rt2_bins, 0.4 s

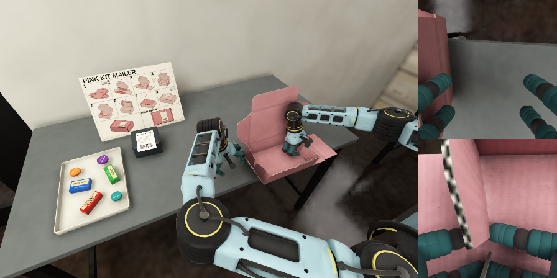R 512 -110 -3, -30 -17 -94, -6 98 -16, 0, tips 19 -6 109, 19 8 108, -19 4 104, -19 -9 104. L 511 242 97, 0 -37 -93, -1 93 -37, 69, tips 18 43 129, 19 -43 129, -19 -42 129, -19 43 129. Base. Camera 105 499 701, 65 -27 -70, -39 -92 0

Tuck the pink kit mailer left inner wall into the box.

0 128 128 128 128 128 128 255 128 128 128 128 128 128 128 128 128 128 128 128 128 106 139 137 128 128 96 128 128 128 128 128 128 128 128 128 128 128 128 128 128 128
